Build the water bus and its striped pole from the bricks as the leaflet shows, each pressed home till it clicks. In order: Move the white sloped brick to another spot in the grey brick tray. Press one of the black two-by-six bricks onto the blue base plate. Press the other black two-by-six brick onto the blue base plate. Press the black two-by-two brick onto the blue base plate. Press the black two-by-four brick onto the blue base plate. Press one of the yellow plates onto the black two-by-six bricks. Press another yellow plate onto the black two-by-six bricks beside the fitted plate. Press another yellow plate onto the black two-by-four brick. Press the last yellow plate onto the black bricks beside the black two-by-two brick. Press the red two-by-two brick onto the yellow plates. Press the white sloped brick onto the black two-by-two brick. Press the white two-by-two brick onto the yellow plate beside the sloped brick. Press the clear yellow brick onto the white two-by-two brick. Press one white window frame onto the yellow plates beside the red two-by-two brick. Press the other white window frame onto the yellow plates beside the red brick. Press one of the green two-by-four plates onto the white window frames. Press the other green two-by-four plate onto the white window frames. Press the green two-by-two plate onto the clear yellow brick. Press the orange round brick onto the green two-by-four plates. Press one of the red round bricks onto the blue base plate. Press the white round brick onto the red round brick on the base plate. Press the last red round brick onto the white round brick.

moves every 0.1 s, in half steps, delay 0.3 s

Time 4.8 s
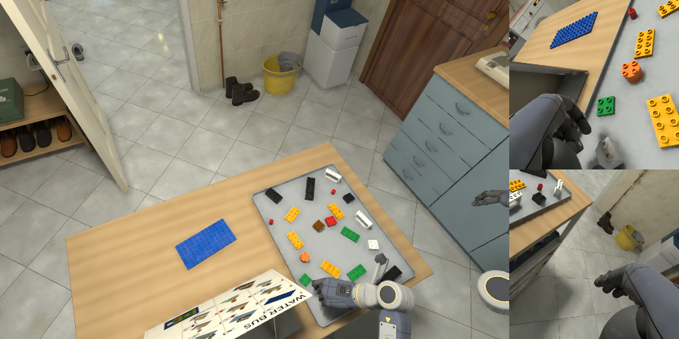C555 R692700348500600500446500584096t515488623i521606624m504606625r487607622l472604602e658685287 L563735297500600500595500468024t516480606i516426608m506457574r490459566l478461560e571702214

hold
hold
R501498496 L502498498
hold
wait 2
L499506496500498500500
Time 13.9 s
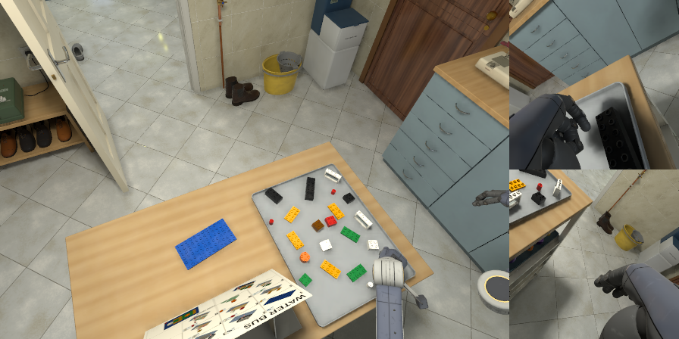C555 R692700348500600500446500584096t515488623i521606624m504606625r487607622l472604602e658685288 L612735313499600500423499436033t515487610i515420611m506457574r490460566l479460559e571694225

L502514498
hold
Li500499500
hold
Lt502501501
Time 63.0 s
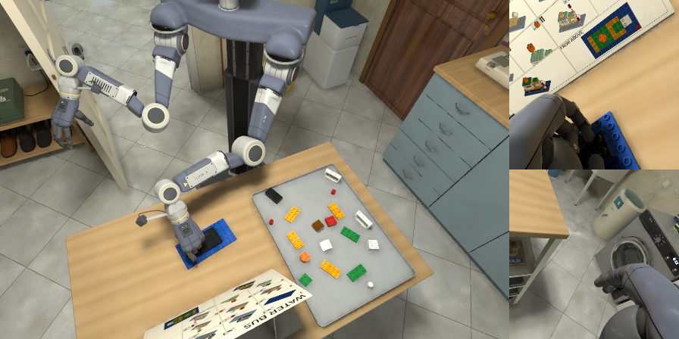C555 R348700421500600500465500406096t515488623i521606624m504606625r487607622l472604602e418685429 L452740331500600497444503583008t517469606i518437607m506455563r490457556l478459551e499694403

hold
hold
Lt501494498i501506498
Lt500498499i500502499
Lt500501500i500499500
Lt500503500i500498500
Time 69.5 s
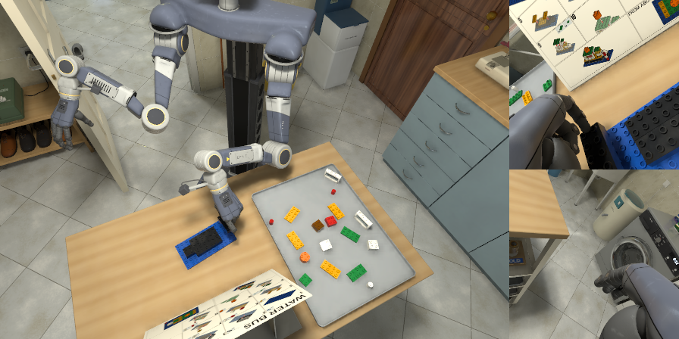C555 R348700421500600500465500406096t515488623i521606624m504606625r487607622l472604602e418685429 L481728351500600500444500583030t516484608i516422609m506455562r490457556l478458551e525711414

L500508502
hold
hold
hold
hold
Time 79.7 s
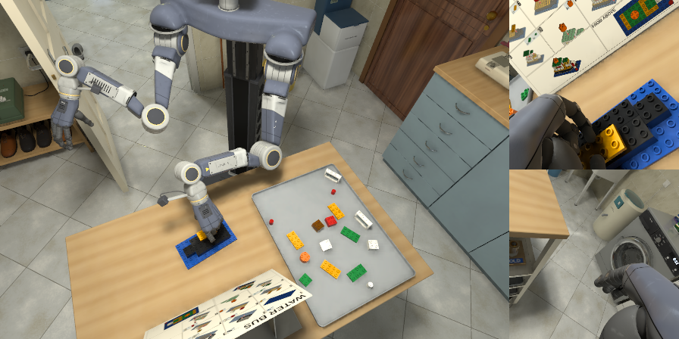C555 R348700421500600500465500406096t515488623i521606624m504606625r487607622l472604602e417685429 L466735346501600499445501584008t518470607i518438608m507455562r490458556l478458550e515706409

hold
L504502501
L504506501500500498500
L505508503
L503510504
L502514502
L502522502502500500500
L503532504508500499500
L503538506511500496500
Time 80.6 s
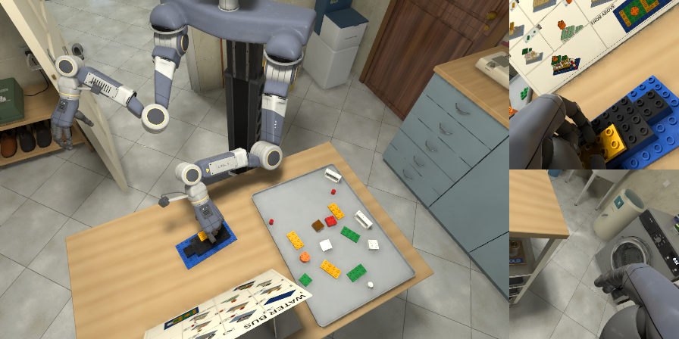C555 R348700421500600500465500406096t515488623i521606624m504606625r487607622l472604602e417685429 L467737346502600499445502584008t518470607i518438608m507455562r490458556l478458550e516707409

L503540506502500498500
L503536506492500501500
L504522501e511508506
L504510499506500499500
L502506500
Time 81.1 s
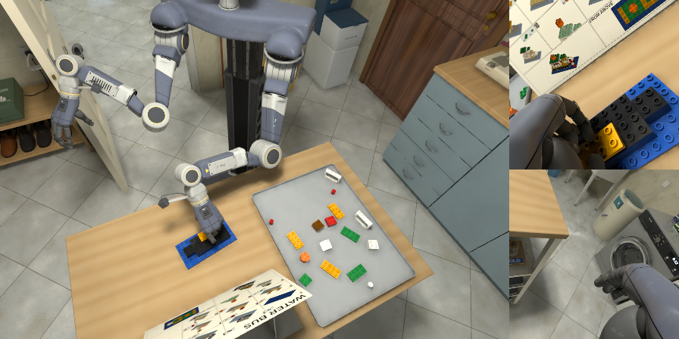C555 R348700421500600500465500406096t515488623i521606624m504606625r487607622l472604602e418685429 L467737346502600499445502584008t518469605i518437606m507455562r490458556l478458550e515706410

L502508502504500499500
hold
hold
L500500502
L500492502500498502500
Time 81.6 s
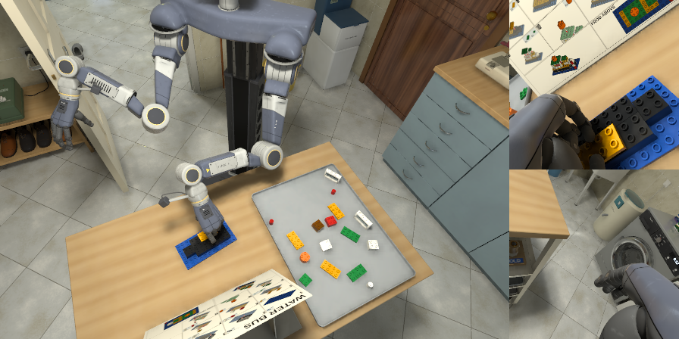C555 R348700421500600500465500406096t515488623i521606624m504606625r487607622l472604602e418685429 L467737346501600498445502584008t518469606i518438608m507455562r490458556l478458550e516706409

L500494502
L500500502500500500500t500495497i500506497r499499500
L501512504t500497498i500504498m500500501l500500501
L503522504502500500500m500501502r500500501l501501502
L505532505508500499500t500496498i501505498r500501502
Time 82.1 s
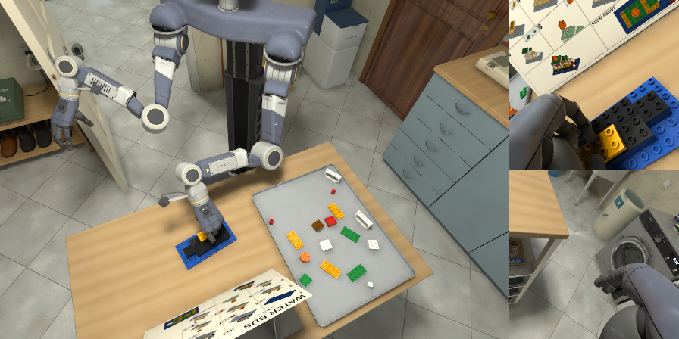C555 R348700420500600500465500406096t515488623i521606624m504606625r487607622l472604602e418685429 L466737345501600498444502583008t518470607i519438608m507455562r490458556l478458550e516706409

L505540505513500495500i501506499
L505532505504500497500t500495499i501507499r500499500
L505530505492500501500i501508499m500499499r500499499l500499499
L505516503t500494499
L504504501504498499500t501493499i502509498r500500499
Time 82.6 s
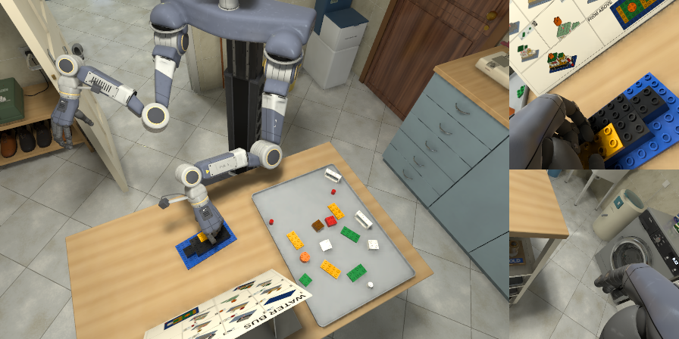C555 R348699421500600500465500406096t515488623i521606624m504606625r487607622l472604602e418685429 L466738346502600501445500583007t518469605i518437606m507456564r490458558l479459552e515706409

L504500499506498499500t501493498m500500499
L502502502
hold
hold
Lt500494497i500506497
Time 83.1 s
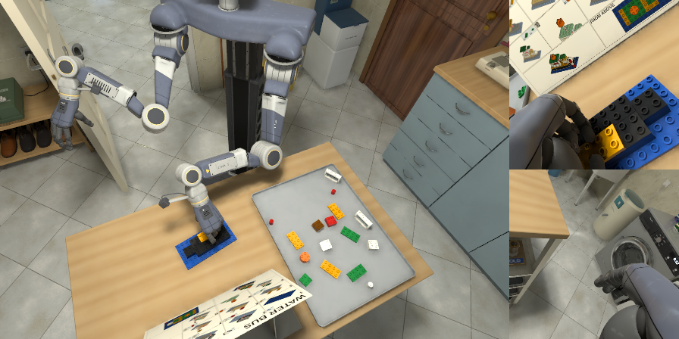C555 R348700420500600500465500406096t515488623i521606624m504606625r487607622l472604602e418685429 L466738345501600498444502583008t518469606i518438608m507455563r490457557l478458551e516707410

Lt500498499i500502499
Lt500501500i500499500
Lt500503500i500498500
Li500497500
hold
Li500498501
L502496502t500502501
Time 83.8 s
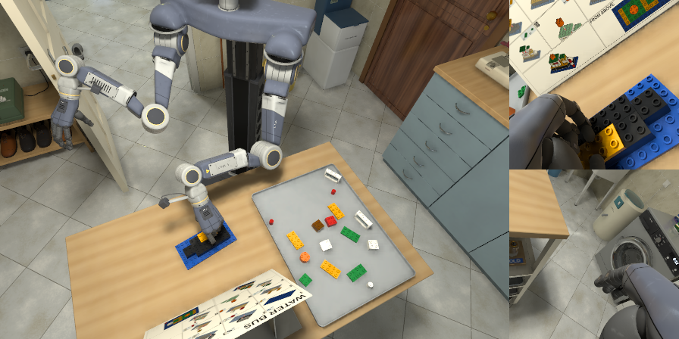C555 R348700421500600500465500406096t515488623i521606624m504606625r487607622l472604602e418685429 L466738345501600499444502583009t518470606i518437607m507455563r490457557l478458551e516707410

L502492502
L502488502t501500500i500498500m500500501
L502484502t500499500i499499500m500501505r500502504l500500503
Li499500500m500502507r500501504l501502505
Lm500502508r500503505l501503504
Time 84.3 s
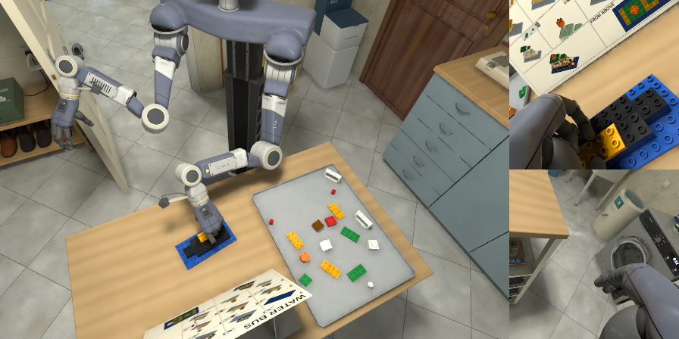C555 R348700421500600500465500406096t515488623i521606624m504606625r487607622l472604602e418685429 L466737346501600499444501583013t518473607i518435608m507455563r490457557l478458551e516707410

Lm500500506r500502504l501502504
Lm500499504l500501503
Lr500500502l500500502
Lr500500502l500500502
L504494501t499508500i499492499m500500501
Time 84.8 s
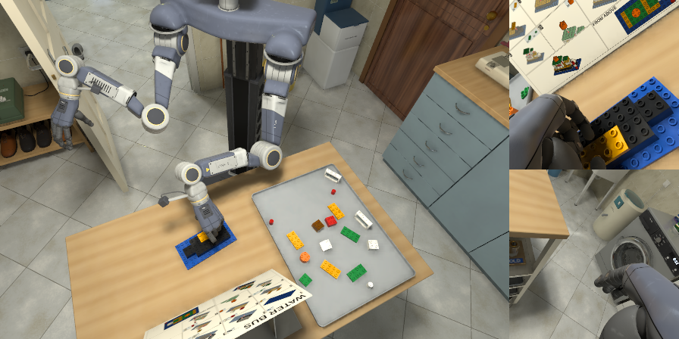C555 R348700421500600500465500406096t515488623i521606624m504606625r487607622l472604602e418685429 L467736346501600499444502583011t518472607i517434608m507457572r490461563l479461557e515706409

L509486502t498515503i498485502r500499501
L526484507r500499501
L551488513500502500500
L577494520e556526526
L598500524500502500500
L609502526
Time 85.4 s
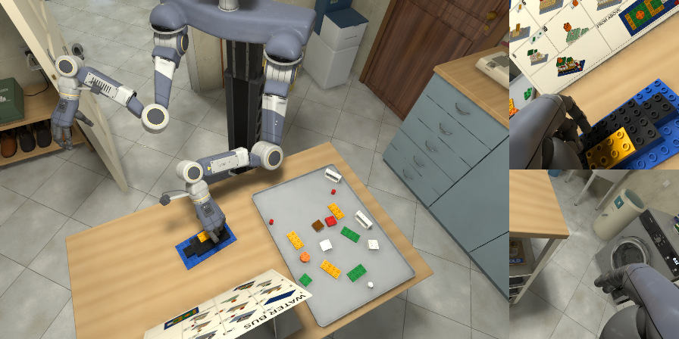C555 R348700421500600500465500406096t515488623i521606624m504606625r487607622l472604602e418685429 L469734346501600499444502583030t516484609i516422610m507456574r490460565l479461559e517707410

L609502528500502500500
L609502528502502500500
L609502526502502500500
L609502526500502500500
L609502526500502500500e514520575
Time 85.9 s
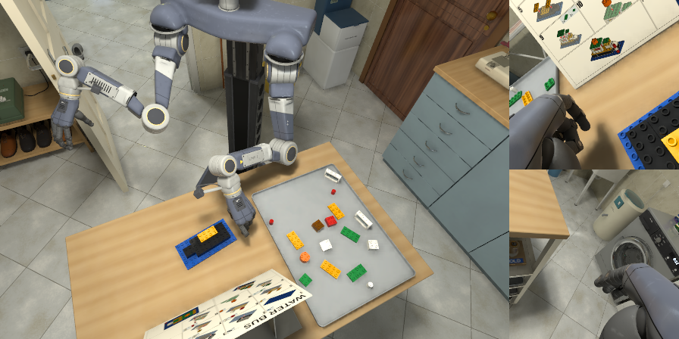C555 R349700421500600500465500406096t515488623i521606624m504606625r487607622l472604602e417685429 L495733352500600499446501584033t516487610i515419610m507456574r490460566l479461559e533716423

L609502526e505516568
L609504526500502500500
L609504528
L609502528502502500500
L609502526
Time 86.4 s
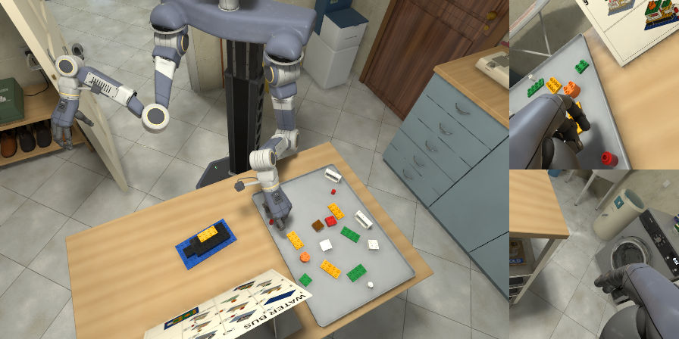C555 R349700421500600500465500406096t515488623i521606624m504606625r487607622l472604602e417685429 L525734359500600499448500585033t516487610i515419610m507456574r490460566l479461559e538723444

L609502526500502500500
L607502527
L607502527500502498500
L601506526
L590512524500502500500
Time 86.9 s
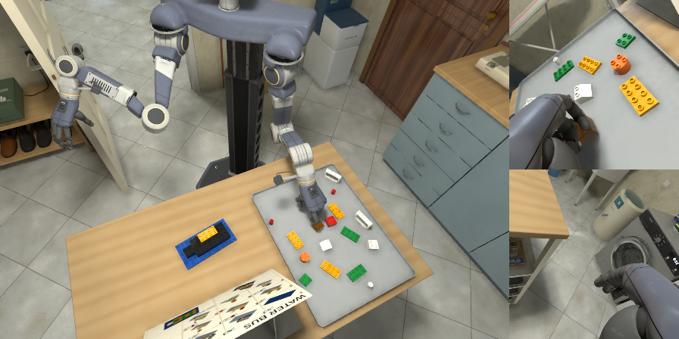C555 R349700421500600500465500406096t515488623i521606624m504606625r487607622l472604602e418685429 L555735366499600500449500586033t516487610i515419610m507456574r490460566l479461559e534725455

L569522520
L543530512
L522532506
L507524503
L500514502
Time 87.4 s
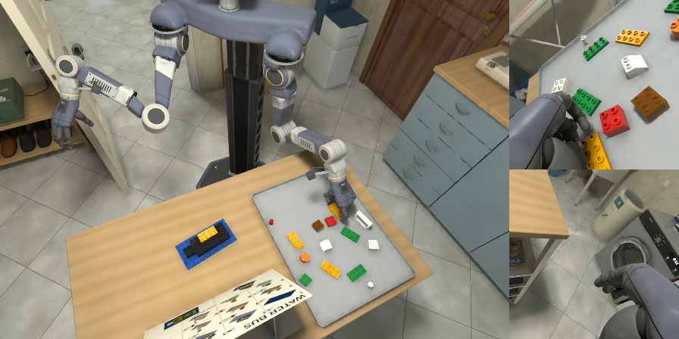C555 R349700421500600500465500406096t515488623i521606624m504606625r487607622l472604602e418685429 L580738372499600500451500587033t516487610i515419610m507456574r490460566l479461559e537724454

hold
hold
Lt499501501
Li499501501
Lt500497500i500504500
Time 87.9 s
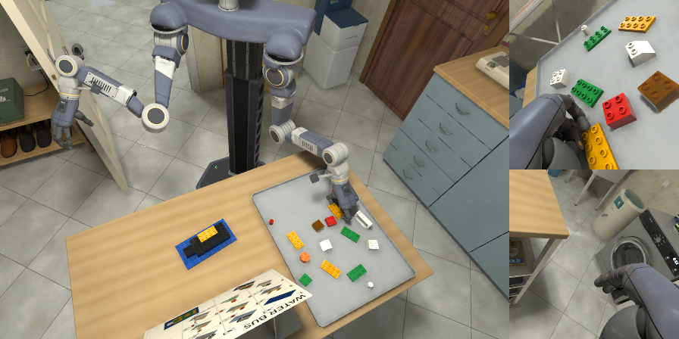C555 R348700421500600500465500406096t515488623i521606624m504606625r487607622l472604602e418685429 L583743372499600500451500587033t516486609i515419610m507456574r490460566l479461559e535724455

Lt500495499i501506499m500500498r500500499l500500499
Lm500500497r500500498l500500498
Lr500500497
L499502504m500500498l500500498
L498496502r500499498
L494482501502502500500
L488462500500504500500e523496494
L472456493500512500500t500496499i500504499m500500499l501499499
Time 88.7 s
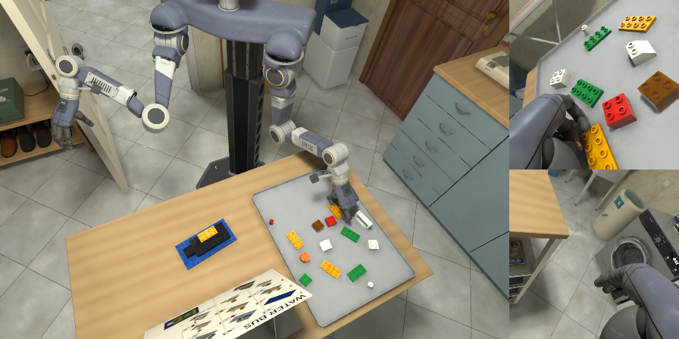C555 R348700421500600500465500406096t515488623i521606624m504606625r487607622l472604602e418685429 L583743372499600499451500587032t516485608i515420610m507456571r490460563l478461557e535725455

L446460486500520500500m500500498r500500499
L423472478500528500500t501495499i501505498m500500497r500500498l500499498
L412482474500534502500t501494499i501506498
L405490473500536502500t501493499m500500498r500499498l500500498
L405494473500536500500i501507498m500500498
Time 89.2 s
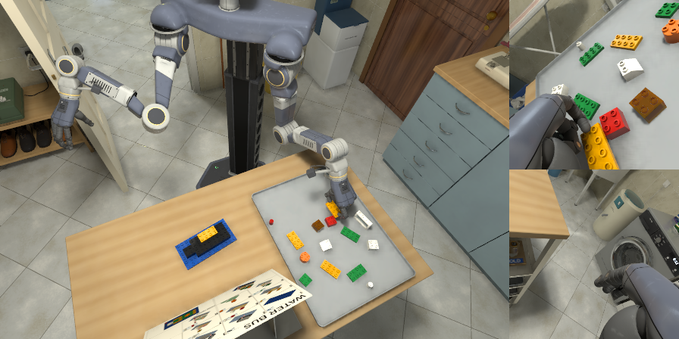C555 R349700421500600500465500406096t515488623i521606624m504606625r487607622l472604602e418685429 L577735370500600500459500591029t515484608i516422610m507456570r490459562l479460556e539724454

L405496473498536500500t500492499i501508498r499499498l500499498
L407494473498536500500
L407494473500536502500t500490498i501509498m500499498r500499498
L409496472500536502500i501510497l500500499
L407496473500536500500e524488467
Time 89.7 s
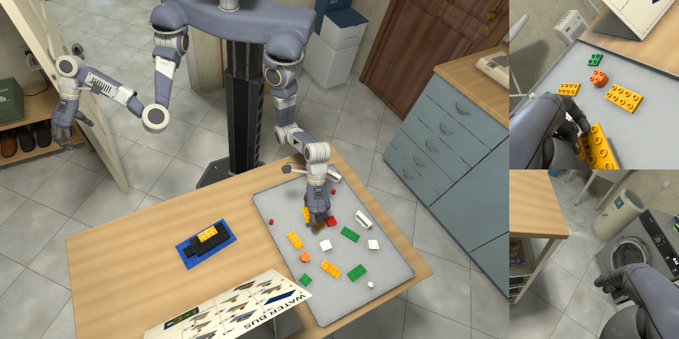C555 R349700421500600500465500406096t515488623i521606624m504606625r487607622l472604602e418685429 L551732363500600500491500600029t516484608i516422609m507456566r490458559l478460553e539724451

L407494473498536500500e526486463
L410494474498536502500t501489497i502511497m500500499r499500499l500499499
L408496475500536502500
L407496473500536500500
L407494473498536500500
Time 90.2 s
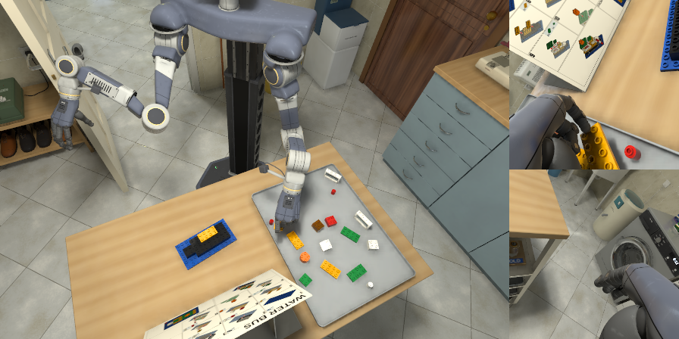C555 R349700421500600500465500406096t515488623i521606624m504606625r487607622l472604602e418685429 L525731355500600501526499597029t516483609i516422609m507455564r490457557l478459552e545721443

L407494473498536502500
L408494475498536502500
L410494474498536500500
L414496476500534500500
L422498476500530502500
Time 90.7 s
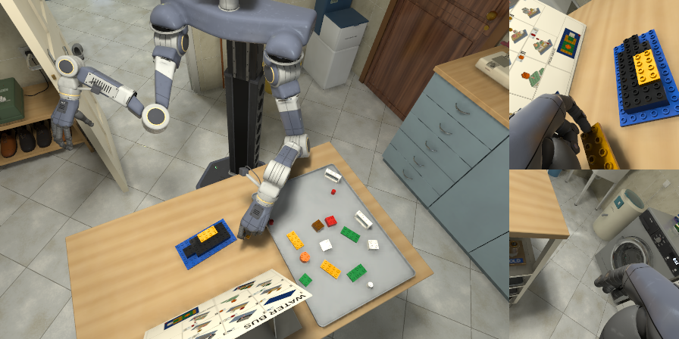C555 R349700421500600500465500406096t515488623i521606624m504606625r487607622l472604602e418685429 L499730347500600501557499582029t516483608i516422609m507455563r489457556l478458551e547715427

L431500480498526502500
L446508486498520502500
L464518491498514500500
L481520495498508500500
L492516500e499498496
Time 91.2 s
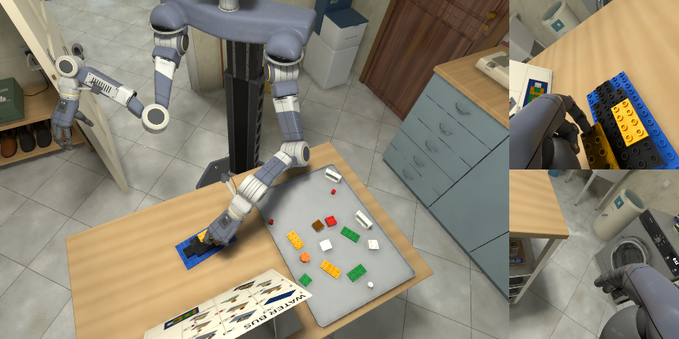C555 R348700421500600500465500406096t515488623i521606624m504606625r487607622l472604602e418685429 L477729340500600501579499561029t516483608i516422609m507455563r489457556l478458551e541706411

L500510502
L502502502
hold
hold
hold
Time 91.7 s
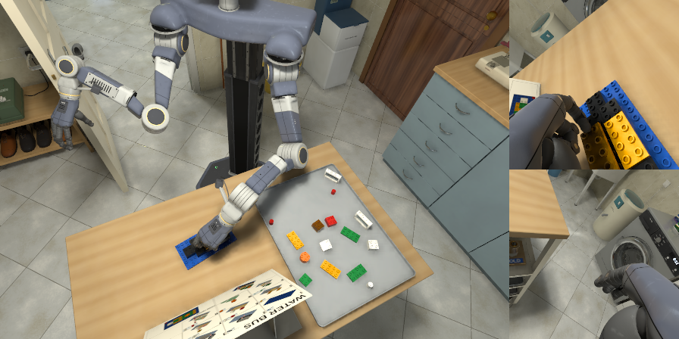C555 R349700421500600500465500406096t515488623i521606624m504606625r487607622l472604602e417685429 L471734338500600501584500555029t516483608i516422609m507455563r489457556l478458551e539705408

hold
hold
L498498502
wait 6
L500504502
L500508502500502502500
L501508504
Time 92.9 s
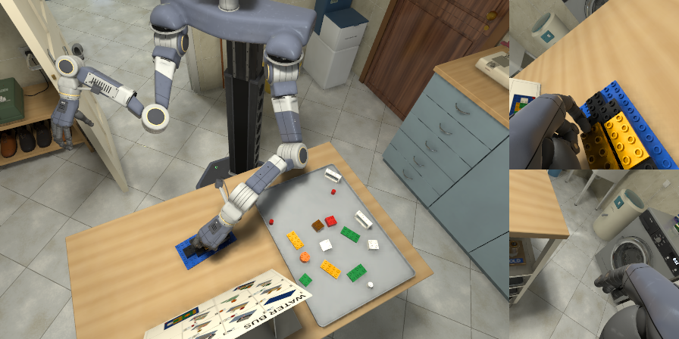C555 R349700421500600500465500406096t515488623i521606624m504606625r487607622l472604602e417685429 L471734338500600501583500555029t516483608i516422609m507455563r489457556l478458551e539705408

L501508504
L501514504
L501522504502500498500
L501530506505500493500t500490498m500500499
L503538506504500491500i502510498
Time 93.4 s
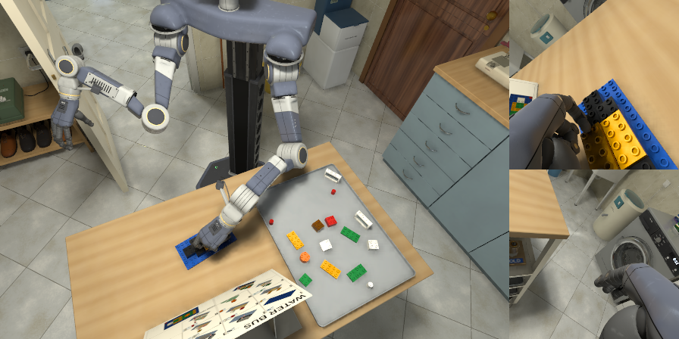C555 R349700421500600500465500406096t515488623i521606624m504606625r487607622l472604602e417685429 L470736338499600501584500554029t516483608i516422609m507455563r489457556l478458551e539706409

L503534506504500499500t500491499i501509498
L503528507503500507500t501492500i501508500
L503514506t501494500i501506500
L500500502499500496500t500496500i500504500
L498496502t500498501m500500501
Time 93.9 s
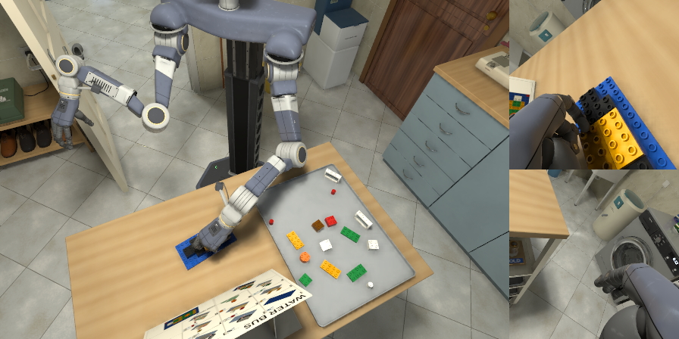C555 R348700421500600500465500406096t515488623i521606624m504606625r487607622l472604602e418685429 L470738338499600501584500555030t515484607i516422608m507455562r489457556l478458551e538706409

Lt500499500i500502500m500500502r500500501l501501501
Lt500496500i500504500m500500503
L503498504t501493499i501507499m500500501
Lt501492499
Lt501491498i501508498m500500498r500500499l500500499
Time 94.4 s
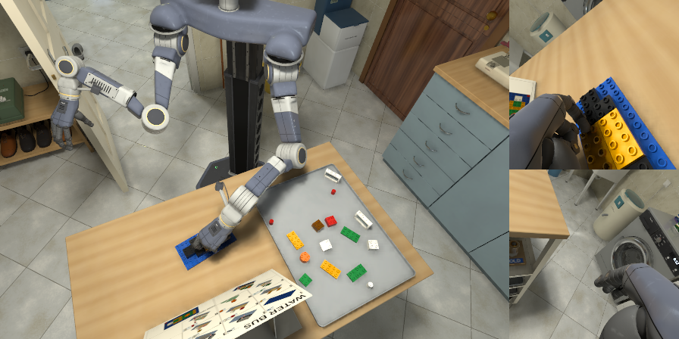C555 R348700420500600500465500406096t515488623i521606624m504606625r487607622l472604602e417685429 L470738338500600501584500555030t515484608i516422609m507455564r489457557l478458552e539706410

Lt501494499i501506499m500500499
L500496500t500498500i500502500m500500501r500500499l500499500
L500492500t500501501i500499501r500500501l500500501
L500490502t499502502i499497504m500500501r500500501
L500488502t499504505i499496505
L500488502t500504505m500501503r500500502l500500501
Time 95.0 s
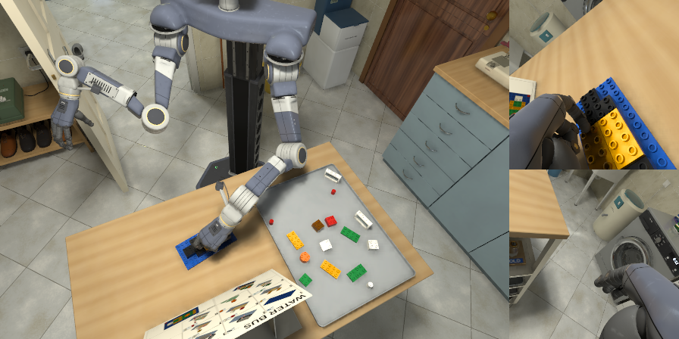C555 R348700421500600500465500406096t515488623i521606624m504606625r487607622l472604602e417685429 L470737338500600501584500555030t515484608i516422609m507455564r490457557l478458551e539706410

L500488502t500503503i500498502m500501505r500500503
Lm500500506r500502506l501502504
Lt500501500m500500506r500501504l501501503
hold
Lt500501500r500500502l500500502
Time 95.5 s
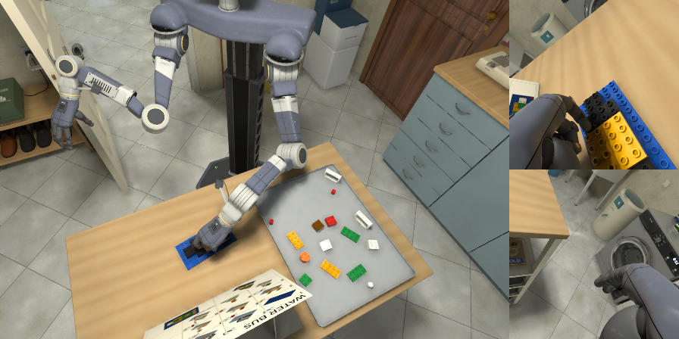C555 R349700421500600500465500406096t515488623i521606624m504606625r487607622l472604602e417685429 L470734338500600501584500555036t515488614i515418615m507456569r490458560l477459553e539706409

L501496504t500498496i500502496m500500501r500501503l501501504
L501488504t500496499i500503499l501501503
L504474501t501490498i501510498m500500498r500500499l501500500
L512454500500494500500t500498500i500502500m499500500r501500500l500500501
L526442497500486500500t500494499i501506498m500500498r500500498l500500499
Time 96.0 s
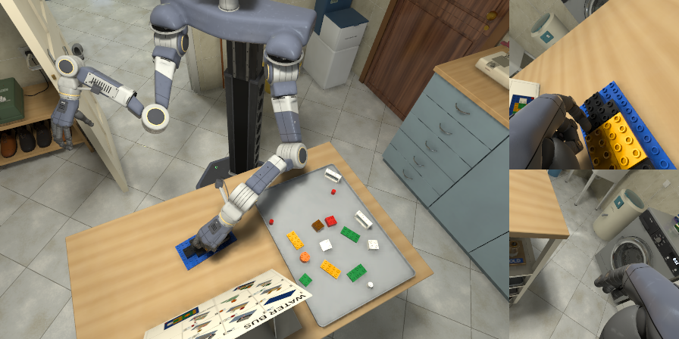C555 R349700421500600500465500406096t515488623i521606624m504606625r487607622l472604602e417685429 L470734338500600501584500555035t515488612i515419613m507456574r490459565l478461559e539706409

L548452493500476500500t500504499i500495500m500500502r500500501l500500501e522490496
L565468488500466500500t500500499i500500499m500501500r499500500l501500500
L573482486500462500500t500505500i499495500m500500502r500500502l500500501
L573490488500462500500t500503499i500497499
L571494489500462500500i500497499
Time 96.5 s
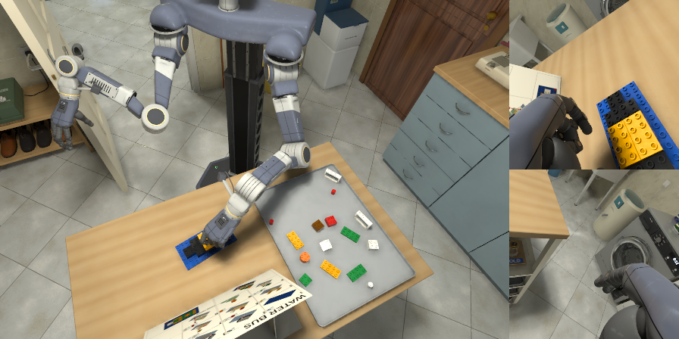C555 R348700421500600500465500406096t515488623i521606624m504606625r487607622l472604602e417685429 L478723337499600501575500566028t515483611i516423612m506456573r490460565l479461559e542703407

L569496489500462500500
L567496489500462500500
L569496487500462498500
L569496487502462498500e514498508
L567496489500462500500e513498506
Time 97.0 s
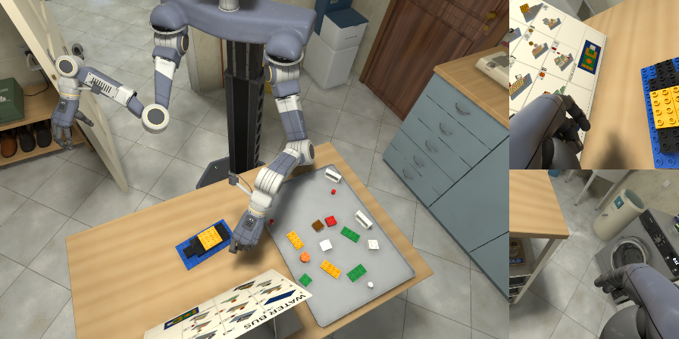C555 R349700421500600500465500406096t515488623i521606624m504606625r487607622l472604602e417685429 L498721333499600501546500589033t515486610i515420611m506456574r490460566l478461560e547706413

L569496489500462500500
L567496489500462500500
L569494487500462498500
L567496489500462498500
L567496489500462500500
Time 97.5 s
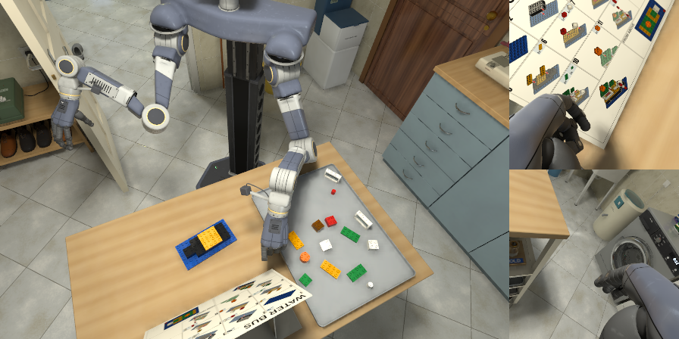C555 R349700421500600500465500406096t515488623i521606624m504606625r487607622l472604602e418685429 L517720329498600501511500599033t515486610i515419611m506456574r490460566l478461560e550707416

L569496489500462500500
L569496487500462498500e511488492
L571496487500462498500e512486490
L571498489500462500500e510486488
L571502489500462500500
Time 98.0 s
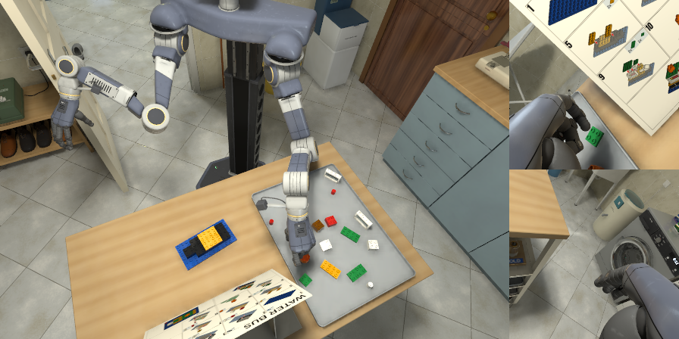C555 R349700421500600500465500406096t515488623i521606624m504606625r487607622l472604602e417685429 L536719325498600500474499597033t515486610i515419611m506456574r490460566l478461560e551707416

L571506489500462498500
L571512489500462498500
L571522487500462500500
L565536490500464500500
L550554493500472498500
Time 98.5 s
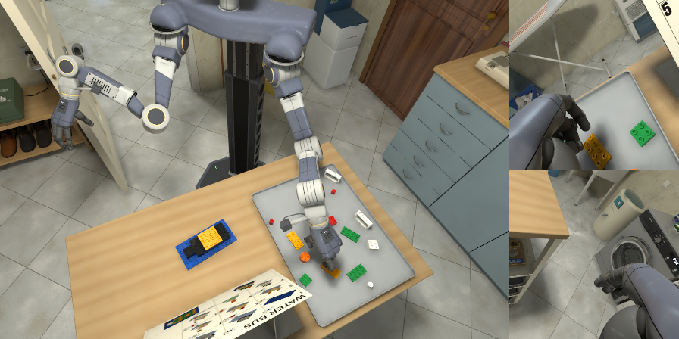C555 R349700421500600500465500406096t515488623i521606624m504606625r487607622l472604602e417685429 L556720321499600500441499581033t515486610i515419611m506456574r490460566l478461560e554703413

L532564496500482498500
L514562499
L504548501498498500500
L498532502e501504506
L498518502
